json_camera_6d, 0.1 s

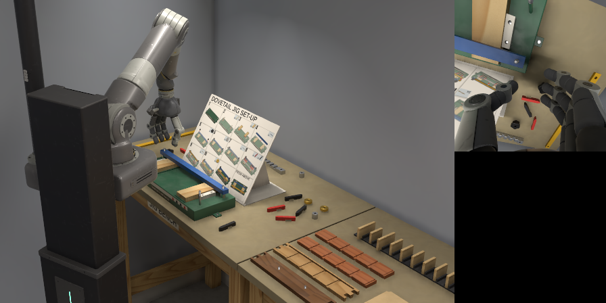R -233 -51 2469, 0 92 39, -76 -26 59, 48, tips 0 -37 176, 30 35 178, 0 34 178, -30 34 178. Base. Camera 1053, 0 -91 -40
{"arm": {"position": [-0.233, -0.051, 2.469], "rotation": [-0.648, 0.299, -0.701, -0.762, -0.257, 0.595], "gripper": 0.048, "thumb": [0.000, -0.037, 0.176], "index": [0.030, 0.035, 0.178], "middle": [0.000, 0.034, 0.178], "ring": [-0.030, 0.034, 0.178]}, "base": [0.000, 0.000, 0.000]}

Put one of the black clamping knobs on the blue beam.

{"arm": {"position": [-0.235, -0.048, 2.512], "rotation": [-0.405, 0.369, -0.837, -0.915, -0.163, 0.370], "gripper": 0.047, "thumb": [0.000, -0.036, 0.175], "index": [0.030, 0.035, 0.178], "middle": [0.000, 0.034, 0.177], "ring": [-0.030, 0.035, 0.178]}, "base": [0.000, 0.000, 0.000]}
